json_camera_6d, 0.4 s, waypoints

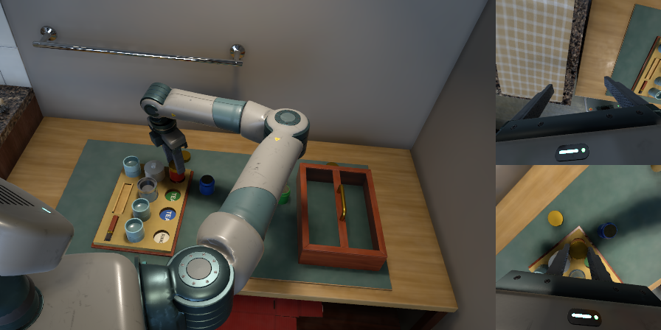R -216 -3 1246, 4 62 79, 62 60 -51, 44. L -732 -63 989, -8 68 73, 96 -15 24, 128. Base. Camera 1015, 8 -68 -73
{"right": {"position": [-0.216, -0.003, 1.246], "rotation": [0.787, -0.503, 0.357, 0.616, 0.604, -0.506], "gripper": 0.044}, "left": {"position": [-0.732, -0.063, 0.989], "rotation": [-0.268, -0.718, 0.643, 0.960, -0.145, 0.238], "gripper": 0.128}, "base": [0.000, 0.000, 0.000]}

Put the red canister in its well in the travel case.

{"right": {"position": [-0.215, 0.000, 1.249], "rotation": [0.787, -0.503, 0.357, 0.616, 0.604, -0.506], "gripper": 0.034}, "left": {"position": [-0.732, -0.063, 0.989], "rotation": [-0.268, -0.717, 0.643, 0.960, -0.145, 0.238], "gripper": 0.128}, "base": [0.000, 0.000, 0.000]}
